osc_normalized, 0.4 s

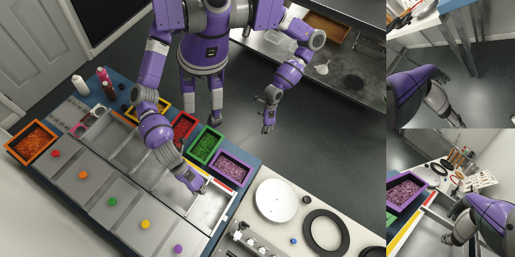R 600 -189 987, 5 -1 -100, 74 67 3, 42, tips 15 19 125, 23 75 126, 6 75 125, -10 40 66. L 273 279 750, -25 0 -97, -97 1 25, 96, tips 15 12 123, 21 -106 124, 4 -106 125, -13 -107 122. Base. Camera 797 -259 1894, -43 11 -89, 19 98 3

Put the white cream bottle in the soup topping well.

[-0.324, -0.433, 0.174, 0.018, 0.016, -0.172, -0.31, 0.000, -0.029, 0.000, 0.000, 0.030, 0.000, 0.000, 0.030, 0.000, 0.000, 0.000, 0.000, 0.000, 0.000, 0.000, 0.000, 0.000, 0.000, -1.00, 0.000, 0.000, 0.000, 0.000, 0.000, 0.000, 0.000, 0.000, 0.000, 0.000, 0.000, 0.000, 0.000, 0.000, 0.000]
